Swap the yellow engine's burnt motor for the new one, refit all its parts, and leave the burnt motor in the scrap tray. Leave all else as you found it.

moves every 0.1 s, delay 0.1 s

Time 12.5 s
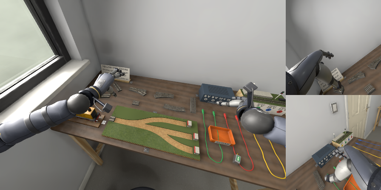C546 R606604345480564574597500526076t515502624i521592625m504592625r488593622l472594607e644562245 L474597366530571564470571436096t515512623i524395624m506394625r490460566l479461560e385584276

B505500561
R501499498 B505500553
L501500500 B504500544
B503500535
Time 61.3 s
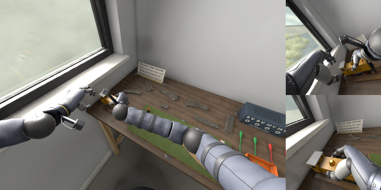C546 R462629369435565539552500586041t515515624i521570625m504571625r488571622l473588610e555607299 L444601343511582556484557419042t515482624i524425625m506425626r490460566l479461559e369553255

R500468499i499488497l500502499e500489509
R501464500e500487511
R507465498500501500500e504490509
R520468493500502500500e514494505
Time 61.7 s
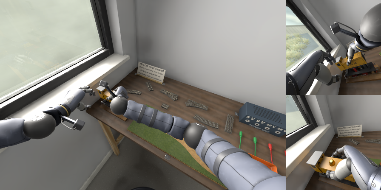C546 R463616369435565540552500586041t516515624i521570625m504571625r488571622l474587610e555603302 L444601343511582556484557419042t515482624i524425625m506425626r490460566l479461559e370553255

R535475489500504500500e526499501 L502500501499501500500
R545485487500505501500e534504497 L506502505496503501500
R550493486500506500500e538508492 L509505511493505503500
R552495486500507500500e539507489 L513508517489507505500
